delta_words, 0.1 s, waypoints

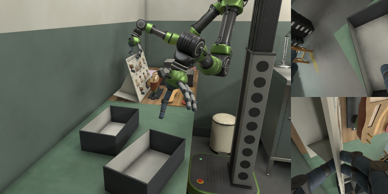R -68 281 1630, 12 87 -47, 94 -26 -23, 0, tips 0 -8 144, 12 7 146, -12 7 146. L 101 301 696, -6 76 -64, -57 50 65, 126, tips 0 75 145, 12 -74 146, -12 -74 147. Base. Camera 552, 0 34 94, 100 0 0

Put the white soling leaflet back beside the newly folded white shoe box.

R right 35 up 15 near 10 tipaway 1 tipleft 4 open 1t500519489i500486493m500486493 L left 1 down 1 away 1t500500500i500500499m500501500 B500501500
